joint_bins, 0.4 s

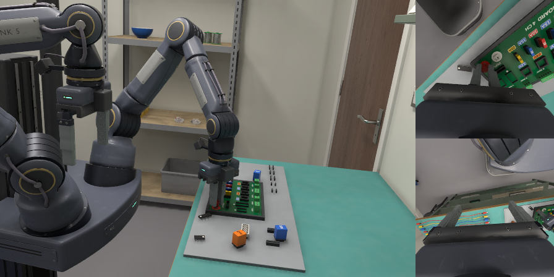R joints -35 -26 -11 115 -23 99 24, 218 -261 282, 0 0 -100, 0 100 0, 110. L joints -16 37 6 108 -31 47 6, 418 82 41, 0 0 -100, 63 78 0, 14. Torso joints 501. Base. Camera 571 -862 526, -19 93 -30, 97 22 7

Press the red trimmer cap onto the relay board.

128 128 128 128 128 129 128 255 127 124 129 128 130 131 127 0 127 128 128 128
